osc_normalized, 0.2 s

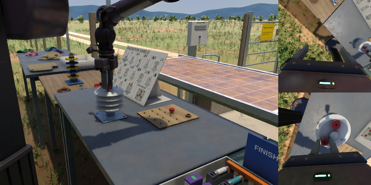R 317 -150 165, 0 0 -100, 100 -9 0, 32. L 461 317 443, 0 0 -100, 0 -100 0, 110. Base. Camera -511 -593 440, 89 32 -32, 34 -94 0

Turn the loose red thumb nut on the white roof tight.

[0.002, 0.001, -0.004, -0.001, 0.003, 0.707, 0.43, 0.000, 0.000, 0.000, 0.000, 0.000, 0.000, -1.00, 0.000, 0.000, 0.000]
